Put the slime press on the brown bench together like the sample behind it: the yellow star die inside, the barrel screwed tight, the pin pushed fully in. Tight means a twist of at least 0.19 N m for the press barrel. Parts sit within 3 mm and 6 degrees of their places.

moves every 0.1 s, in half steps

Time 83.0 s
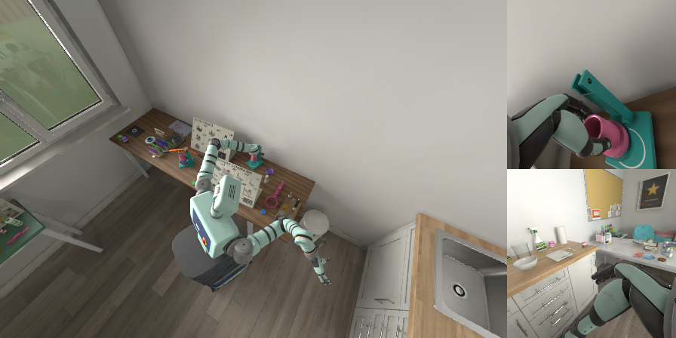C555 R594749280575566489484502401081t513490603i518589604m503590605e551782345 L506811507500600500502500400036t516485604i517437605m503437605e435743471

Lt494480495i500514497m501508498
Lt498493499i500505499m500503499
Lt500501500i500499500m500499500
L499498499t500501500i500499500
Lt499502500i500499500m500498500
Lt499502500i500498500m500497500
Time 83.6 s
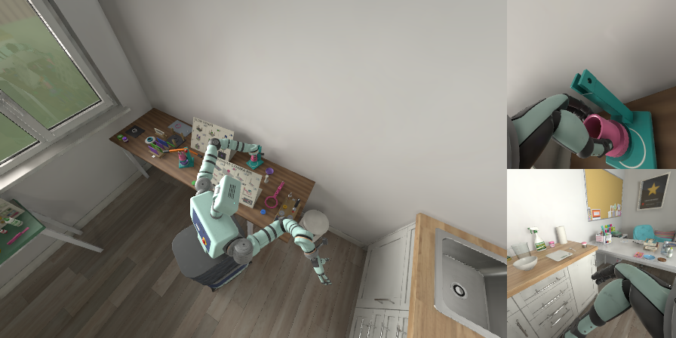C555 R594749280575566489484502401081t513490603i518589604m503590605e551782346 L506811507500600500501500400041t518488604i517435605m503435605e435743471

Lt498506500i500494500m500494500
Lt497506500i500493500
Lt497503500i500496500
Lt497500500
Lm501499500
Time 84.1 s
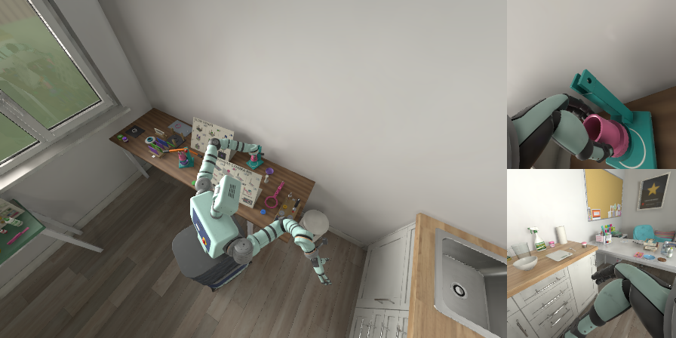C555 R594749280575566489484502401081t513490603i518589604m503590605e551782346 L506811507500600500501500400051t514493604i517429605m503430605e435743471

hold
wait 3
L500498500
hold
hold
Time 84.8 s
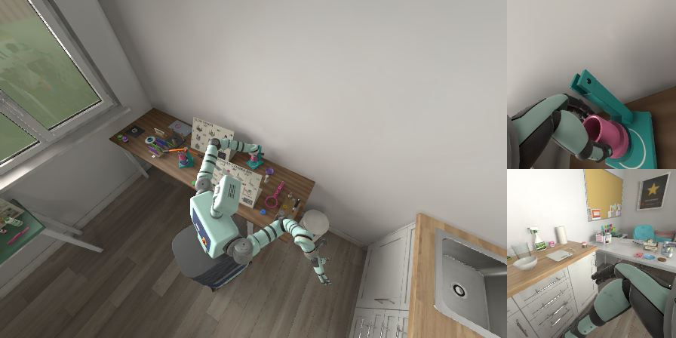C555 R594749280575566489484502401081t513490603i518589604m503590605e551782345 L506811507500600500501500400051t513492604i517429605m504429605e435743471

hold
L499492499500498500500t500497500i500502500
L499490499500488500500t500493500i500505500m500502500
L499494499500454500500t500498500i500502500m500501500
L499496499500416500500t499501500i500499500
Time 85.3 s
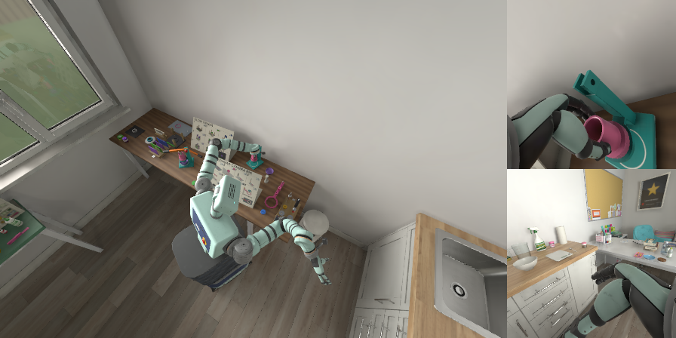C555 R593748280575565489484502401081t513490603i518589604m503590605e551782345 L506810507501600500517500401046t513490605i517432605m504430605e439743470

L499498499501400501500t500502500
L500498497501396501500t500501500i500503500m500502500
L499496499500396500500t501500500i500505500m500505500
L497496497500402500500t500499500
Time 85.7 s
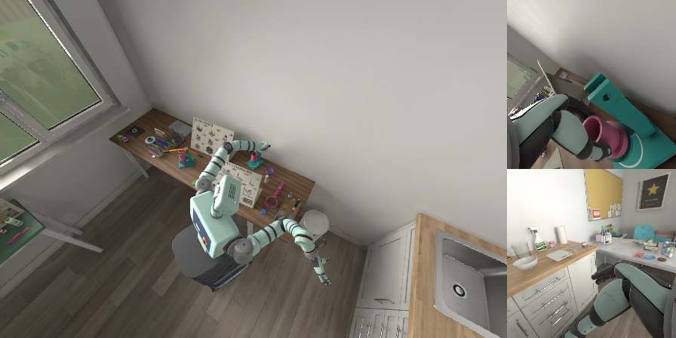C555 R594749280575566489484502401081t513490603i518589604m503590605e551782346 L506810508501600500582499442046t513491605i517433605m504432605e458746465

L497496494501438501500t500499500i500504500m500504500
L498496496501478501500t500496500i500502500m500500501
Lt501487499i500507499m500503500
L497498494500500500500t501478496i500513497m500506498
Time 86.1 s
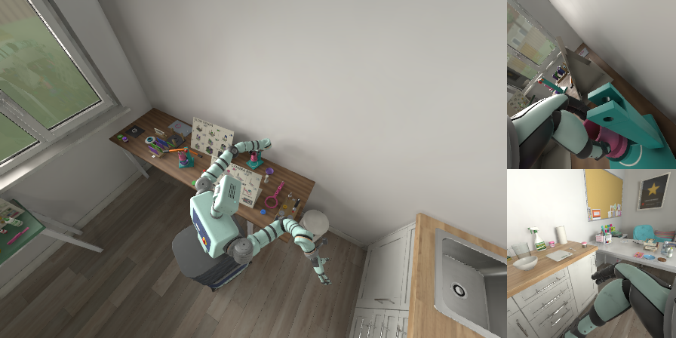C555 R594748280575565489484502401081t513490603i518589604m503590605e551782346 L506810508500600500595500468040t513487605i518436605m504434606e466750461

Lt501479495i500514497m500507498
Lt501477494i499517496m500508498
hold
Lt501475493i499519495m500511497
Lm500511498
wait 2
L497498497500516500500
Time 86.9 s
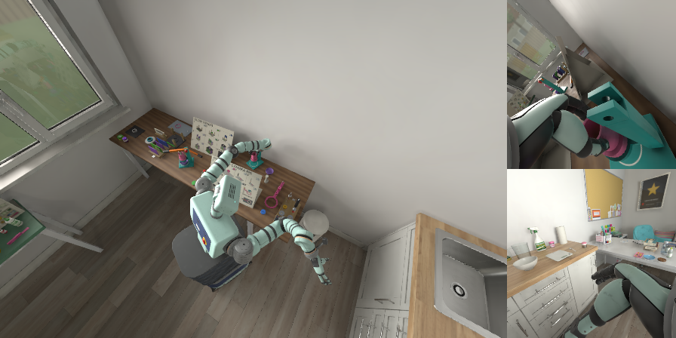C555 R594749280575566489484502401081t513490603i518589604m503590605e551782345 L506810507500600500595500468036t513485604i519437605m504435605e466750461

L498502496500534500500
L498502496500548500500e464492519
L498500496500554500500
L499500499500538500500t495475493
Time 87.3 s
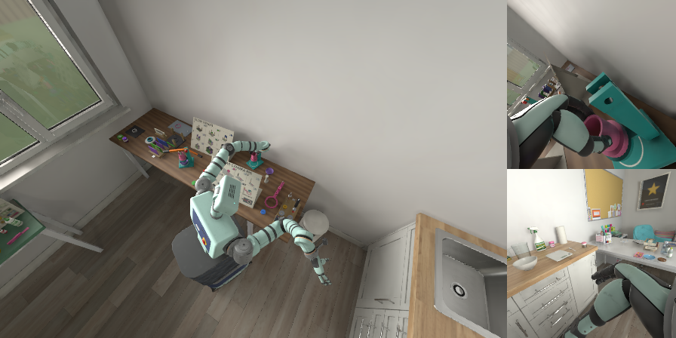C555 R594749280575566489484502401081t513490603i518589604m503590605e551782346 L506810507500600500580500440034t520484604i518437605m502437605e457747465

Lt492475493
Lt490475493
hold
L500500500500506500500t489475493m502508498
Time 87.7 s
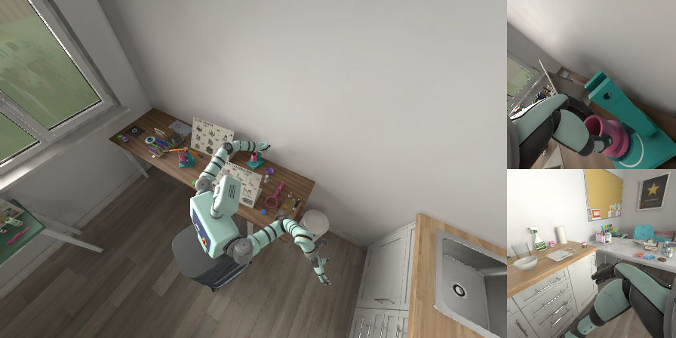C555 R594749280575566489484502401081t513490603i518589604m503590605e551782346 L506810507500600500576500436034t520484604i518437605m502437605e456746466

L499500499500518500500
L499500499500530500500t488475492i499519495
L499500499500524500500
Lt485476492m502509497
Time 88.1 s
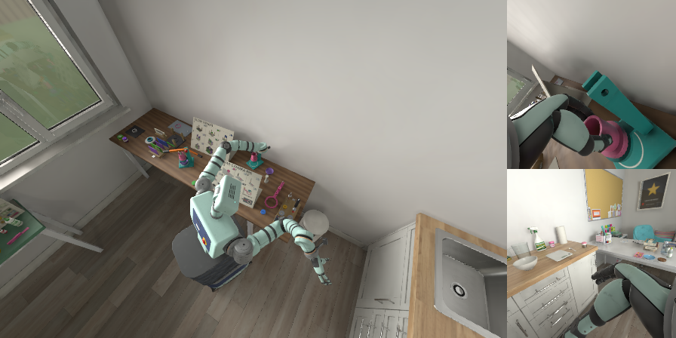C555 R594749280575566489484502401081t513490603i518589604m503590605e551782346 L506810507500600500567500426033t521483604i516438605m503437605e453745467

hold
hold
Lt493488498i501510499m501505499
Lt501500500i500501500m500500501
Lt500501500i500499500m500499500
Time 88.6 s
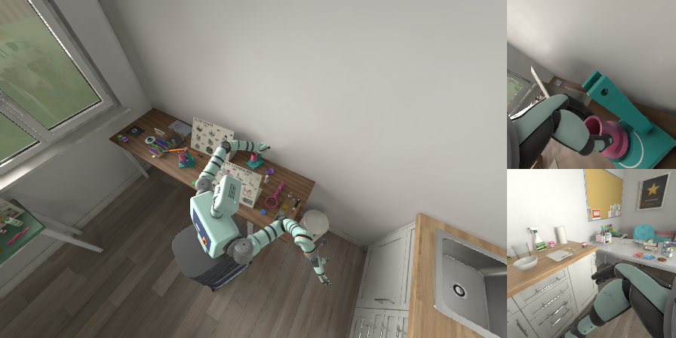C555 R594749280575566489484502401081t513490603i518589604m503590605e551782346 L506810507500600500567500425035t523484604i516437605m503436606e453745467

L498500496t499502500i500499500m500498500
Lt498502500i500498500m500498500
Lt498503500i500498500m500497500
Lt495508500i500493500m500494500
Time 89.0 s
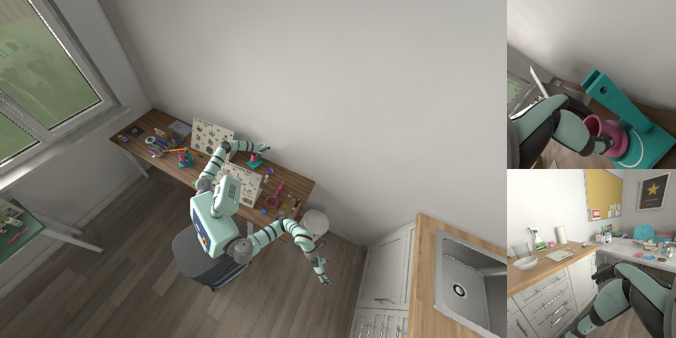C555 R594749280575566489484502401081t513490603i518589604m503590605e551782346 L506811507500600500566500425041t521487604i516434605m503433605e453745467

Lt493507500i501493500
Li501496500m501497500
Lt495501500i501500500
hold
hold
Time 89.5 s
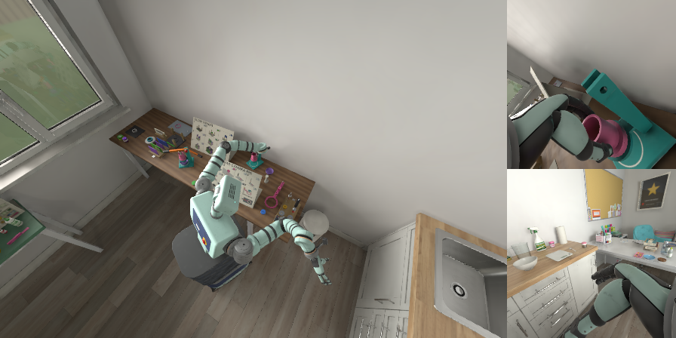C555 R594749280575566489484502401081t513490603i518589604m503590605e551782345 L506811507500600500566500425051t514492604i517429605m504429605e453745467

R499474499 L499478499t499503500i500497500m500497500
R497448497 L499458499
R497430497 L498442493
R497416497 L502430483503502497500
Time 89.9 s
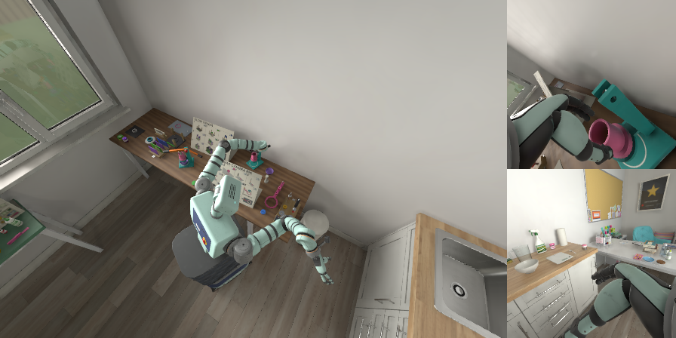C555 R594739280575566489484502401081t513490603i518589604m503590605e554773345 L506803507500600500566500425056t513495604i517426605m504426605e452741466

R497410497 L514426461510508492500
R499410499e508428488 L522430439514512488500
R500412497 L528430431516514485500
R500416497 L530430428516516485500
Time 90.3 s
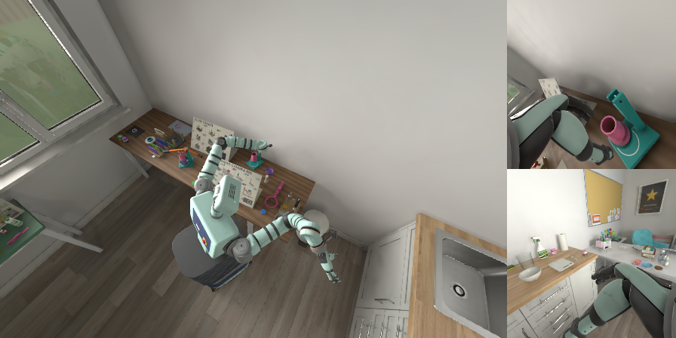C555 R594720280574566489484502401081t513490603i518589604m503590605e555755343 L511788496509599510559502420056t513495604i517426605m504426605e448731464

R499430499 L532430426516516485500
R497450497 L530432428515514484500
R499474499 L532432429513514482500
L533432430513516482500
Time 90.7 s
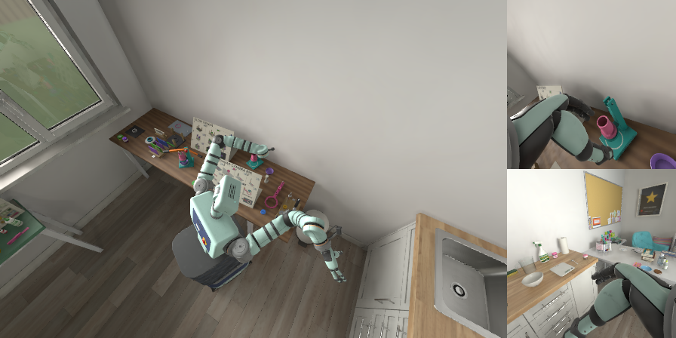C555 R594709280574566489484502401081t513490603i518589604m503590605e554744341 L519773480524595520550506414056t513495604i517426605m504426605e447723459

R499498499 L532432432513516482500
L532432435515516481500e512478481
L535430435515516481500e515482481
L535432440513516480500e513480480
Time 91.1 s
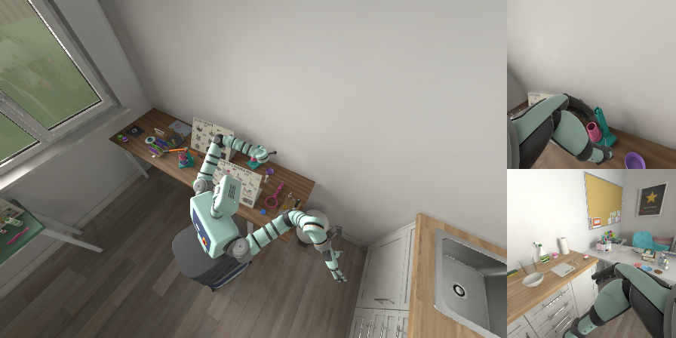C555 R594709280575566489484502401081t513490603i518589604m503590605e554744341 L527758465540588526540509409056t513495604i517426605m504426605e448716455

L529444453510514482500
L520458466506510487500
L510478482504506493500
R497496500
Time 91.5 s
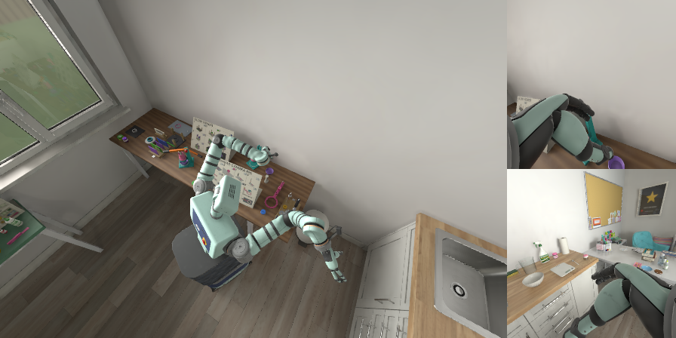C555 R594709280575566489484502401081t513490603i518589604m503590605e554745341 L533749458550582528533511406056t513495604i517426605m504426605e450713451

L497498500
hold
hold
hold
hold
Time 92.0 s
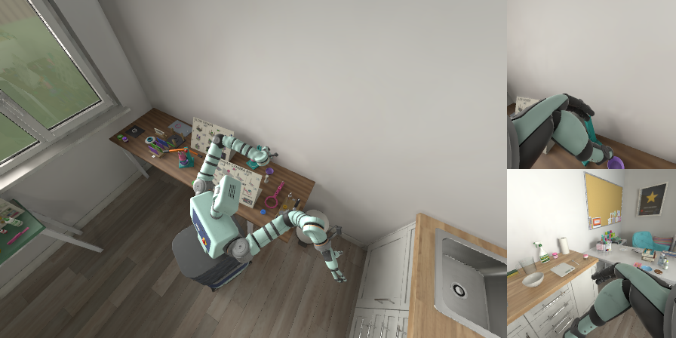C555 R594709280575566489484502401081t513490603i518589604m503590605e554744341 L533749458551582528533511406056t513495604i517426605m504426605e450713451

R496496502
hold
hold
hold
L497496500 B500499503
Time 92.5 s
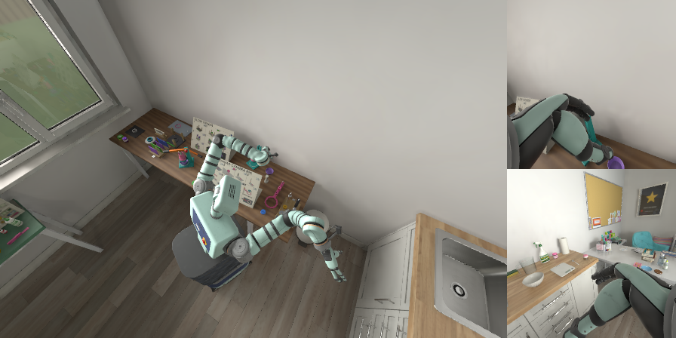C555 R594708280575566489484502401081t513490603i518589604m503590605e554744341 L533749458551582528533511406056t513495604i517426605m504426605e450713451

B500498512
B499496524
B499494537
B499492548
